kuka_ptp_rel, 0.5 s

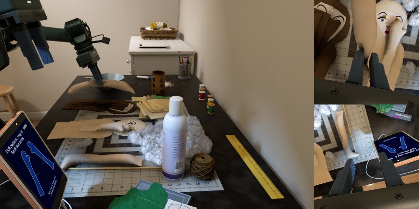R joints 125 71 -93 112 101 -104 45, 407 -340 339, 26 -3 -96, -6 -100 1, 42. L joints 79 30 -74 114 65 -96 -103, 454 65 167, 35 -6 -93, -5 -100 5, 11. Torso joints 317. Camera 602 -838 450, 8 92 -39, 100 -8 1

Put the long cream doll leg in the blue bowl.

L: PTP_REL {A1 -3.51, A2 24.08, A3 4.89, A4 8.01, A5 5.12, A6 4.63, A7 -11.47}
L: GRIP(9.3)
